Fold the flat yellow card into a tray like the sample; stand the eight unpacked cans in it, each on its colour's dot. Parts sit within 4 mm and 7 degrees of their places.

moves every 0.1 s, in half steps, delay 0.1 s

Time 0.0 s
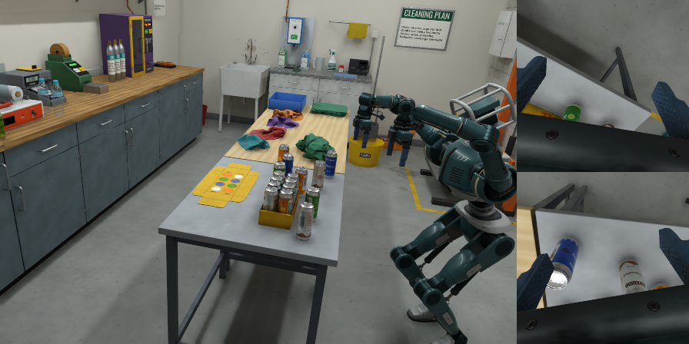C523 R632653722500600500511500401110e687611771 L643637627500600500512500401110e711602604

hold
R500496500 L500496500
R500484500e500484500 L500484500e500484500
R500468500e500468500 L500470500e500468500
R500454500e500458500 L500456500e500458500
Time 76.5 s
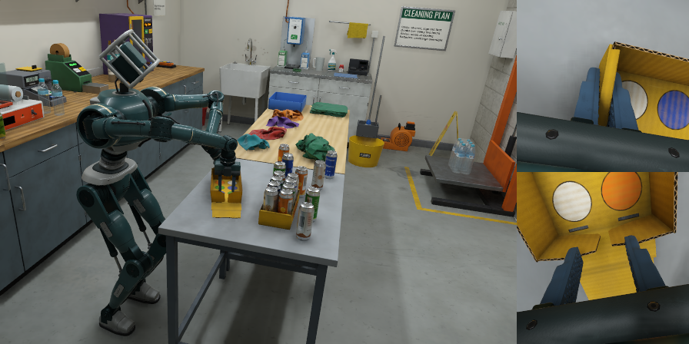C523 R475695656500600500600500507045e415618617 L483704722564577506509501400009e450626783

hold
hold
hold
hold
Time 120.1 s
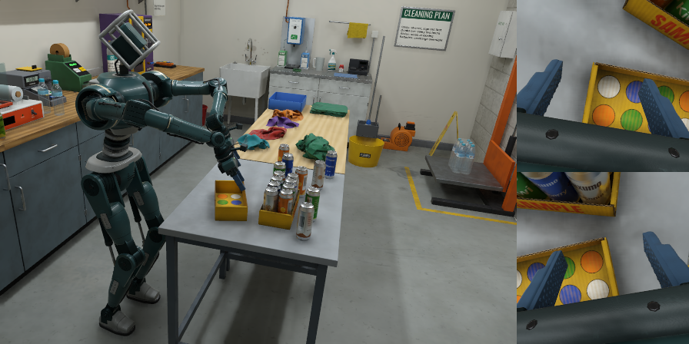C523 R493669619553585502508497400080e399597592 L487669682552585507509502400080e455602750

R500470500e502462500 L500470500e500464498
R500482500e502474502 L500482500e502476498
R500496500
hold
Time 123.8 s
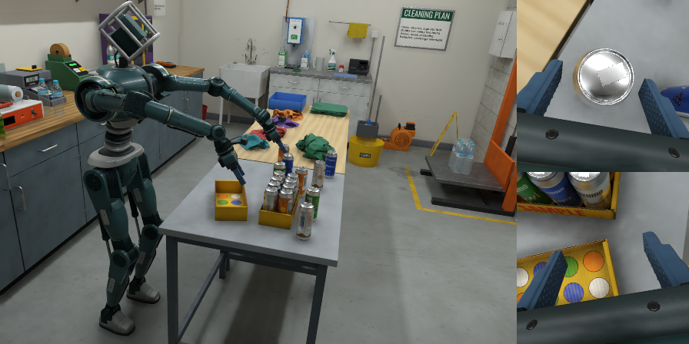C523 R494664619553585502508497400080e399590592 L545681765558581507511500401080e448608786

L500504500500500500460
L500502500500500500460
L500500500500500500460
L500500500500500502490
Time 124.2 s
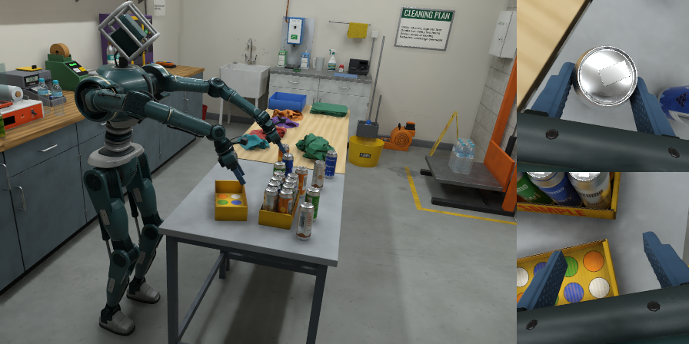C523 R493664619553585502508497400080e399590592 L545683765559581507511500401057e448609786

L500500500500500500490
L498500500500500500490
hold
hold
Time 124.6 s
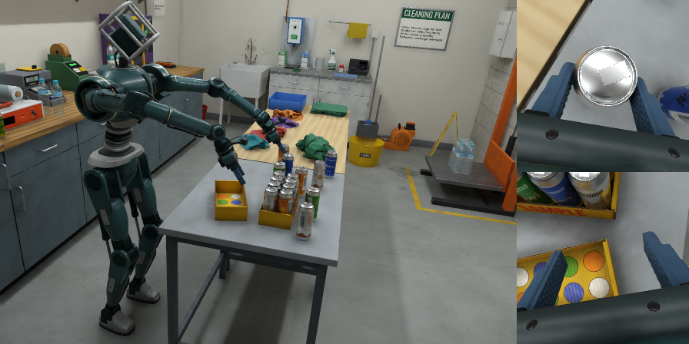C523 R493664619553585502508497400080e399590592 L545683765559581507511500401057e448609786

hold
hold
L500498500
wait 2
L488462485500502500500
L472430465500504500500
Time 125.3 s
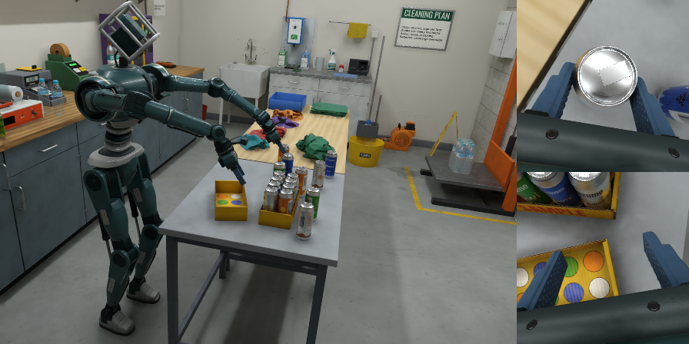C523 R494664619553585502508497400080e399590592 L545683765558581507511500401057e448609786

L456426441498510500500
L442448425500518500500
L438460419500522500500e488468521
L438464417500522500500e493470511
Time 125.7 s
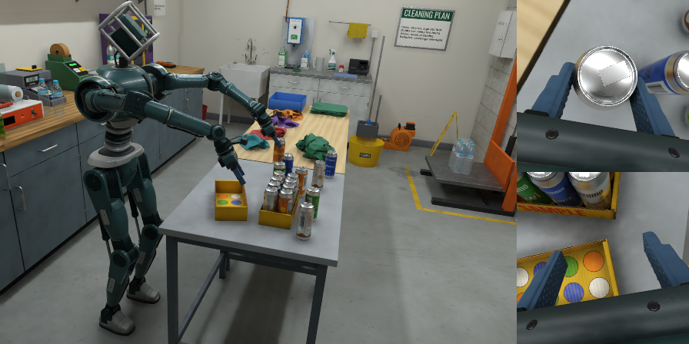C523 R493664619553585502508497400080e399590592 L536670754558581503504500400057e446601792

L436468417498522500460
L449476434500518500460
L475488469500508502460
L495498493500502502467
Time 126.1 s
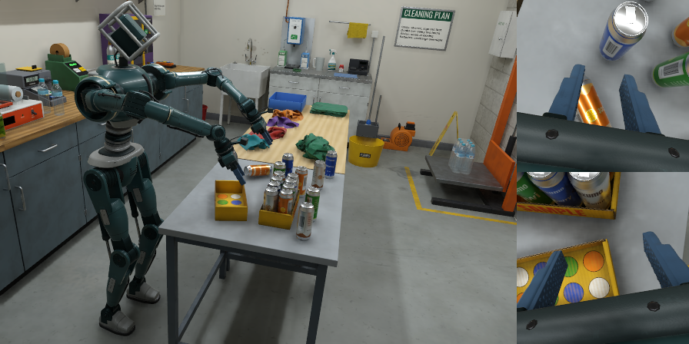C523 R493664619553585502508497400080e399590592 L524664738559581494489500401033e444596794

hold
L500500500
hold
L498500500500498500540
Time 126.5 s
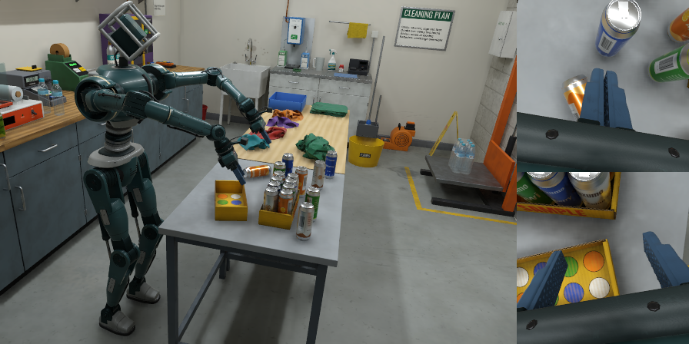C523 R493664619553585502508497400080e399589592 L524663737558581493488500401000e444596794

L476502497500492498540
L450504495500484496540
L442512496499476494540
L448522496499470494540
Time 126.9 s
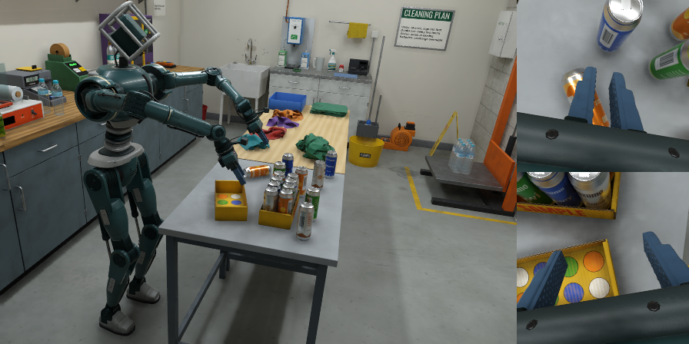C523 R494664619553585502508497400080e399589592 L519664737559580497494501400020e444596796

L462532500501468492540
L474538499501468492540
L482546502501468492540e520520464
L489550505503466492536
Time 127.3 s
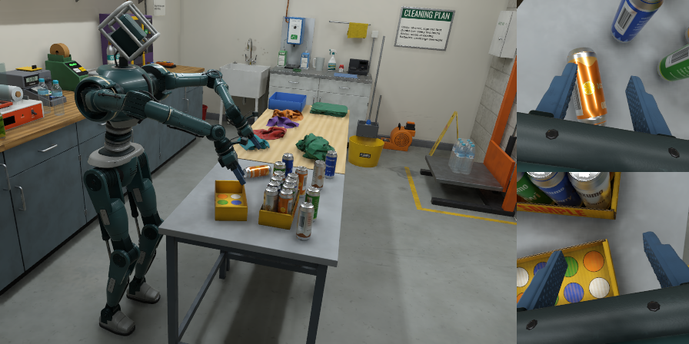C523 R493664619553585502508497400080e399589592 L510670736563577510516500401056e445600793

L495552506503466492500
L500554504503468492500
L499562506503472494500
L500572504502480496500
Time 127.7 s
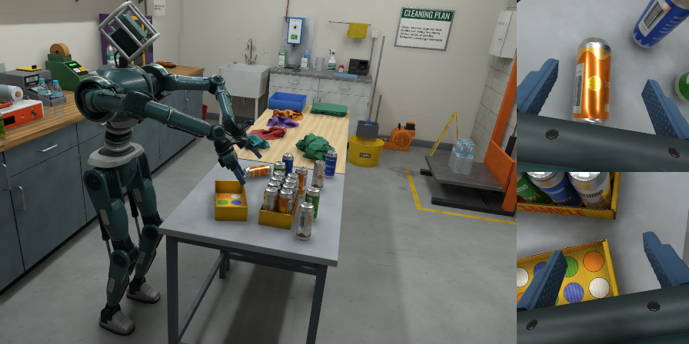C523 R493664619553585502508497400080e399590592 L509680737563572527539500408092e449606784

L498554502500488498500
L498522502
L500502502
hold
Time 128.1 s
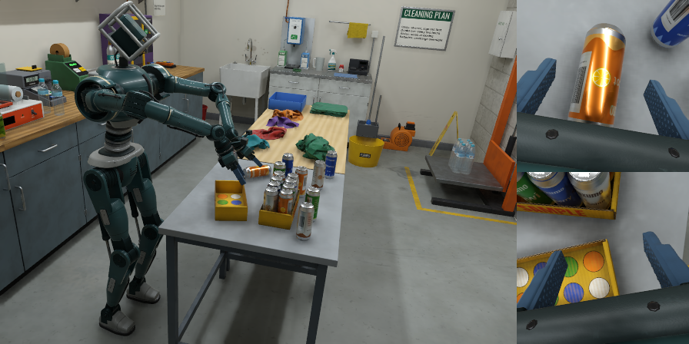C523 R494664619553585502508497400080e399589592 L509691738562571534549500413092e451613778

hold
L500508498502502500500
L498518498
L498550498500502500500e502522480
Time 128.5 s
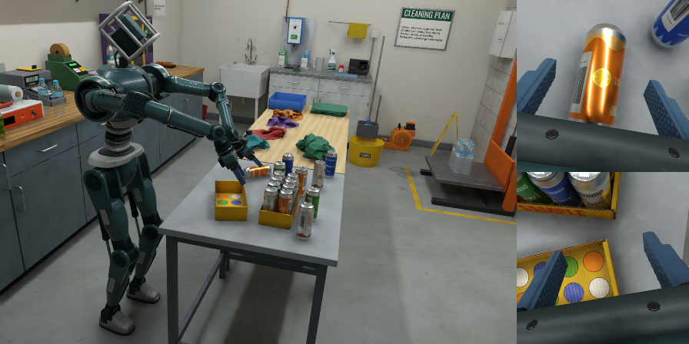C523 R493664619553585502508497400080e399590592 L509691738562571534548500412092e451613778

L500582500e499540472
L500574500
L498540500500500500460
L500512498500502500460
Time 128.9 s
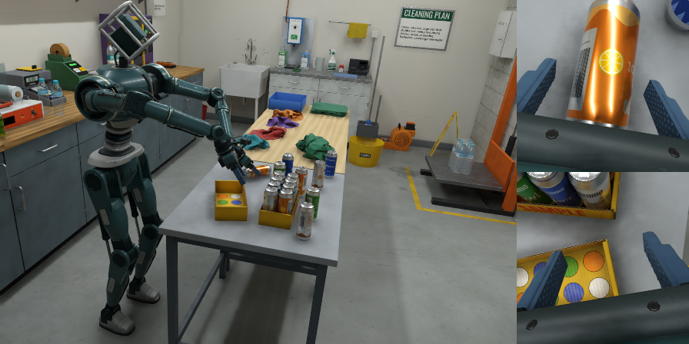C523 R494664619553585502508497400080e399589592 L509704738562571534547500412092e450620774

L500504500500500500460
L500502502500500500460
L500500500500500500460
L500498500500500500460
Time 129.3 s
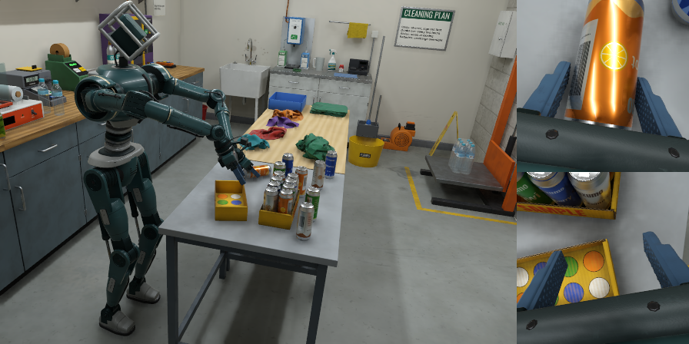C523 R493664619553585502508497400080e399589592 L509706738563570534547500412061e450621773

L500498500500500500490
L500498500500500500490
L500498500500500500490
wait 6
L500482502498486504500
L498468502493472507500
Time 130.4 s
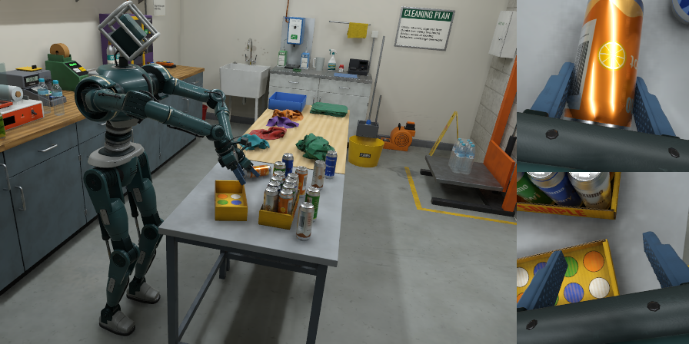C523 R494664619553585502508497400080e399589592 L509706738562571534547500412057e450621773

L498460500489468513500
L496462500486472519500
L498466500484474520500
L496472498484474518500
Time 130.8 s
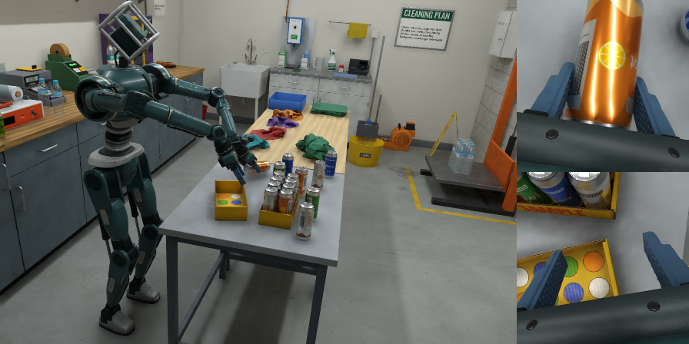C523 R494664619553585502508497400080e399589592 L508699738547579539564499423057e451618773

L498476500482474518500
L498476500480474518500
L498478500478474516500
L498480498478474516500
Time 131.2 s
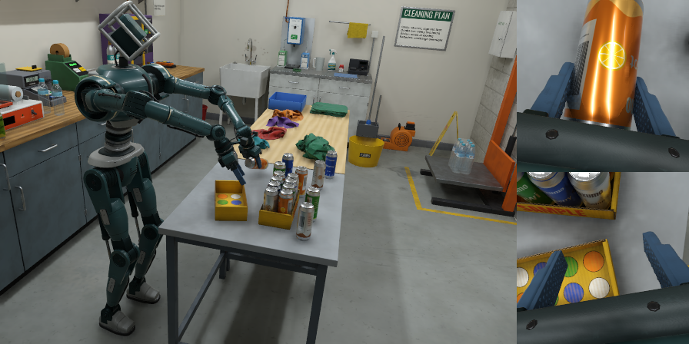C523 R494664619553585502508497400080e399589592 L507694738528590534578500437057e451616775

L496482498478474516500
L498480498478474514500
L498480498477474512500
L498482498477474512500
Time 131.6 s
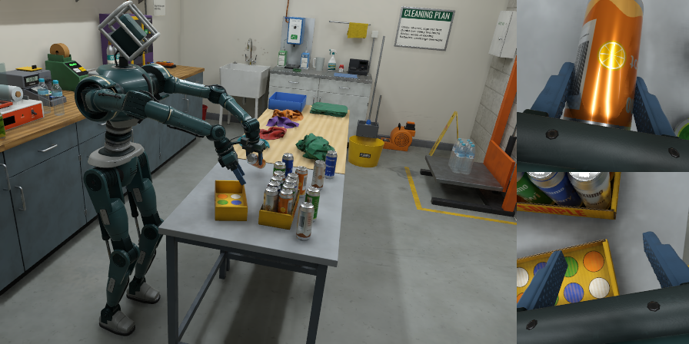C523 R494664619553585502508497400080e399589592 L506691737512597522588500453057e451615777

L498484498475474509500
L500484496475474507500
L500484496475474507500
L498486496473474507500
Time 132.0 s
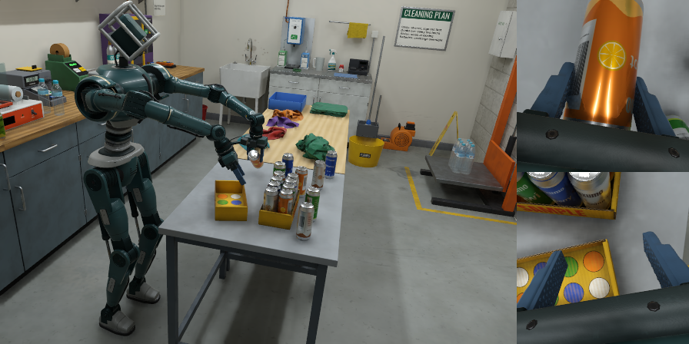C523 R494664619553585502508497400080e399589592 L506688737502600505596499471057e449615781

L498488498473474505500
L500488498474474503500
L500488498474474503500
L500490498474474501500
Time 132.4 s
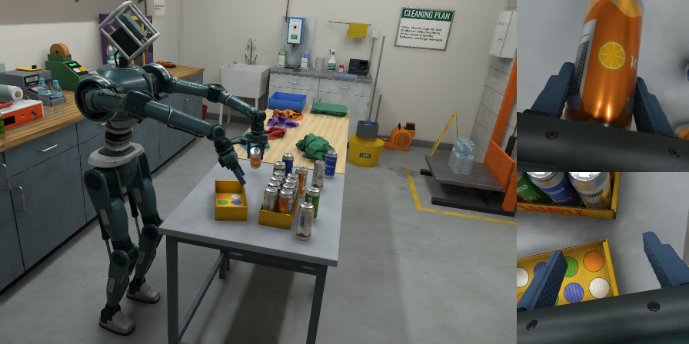C523 R494664619553585502508497400080e399589592 L506685736499599485599500490057e447616787

L500490496472474499500
L500490496472476499500
L500492498472476497500
L502494498472474497500
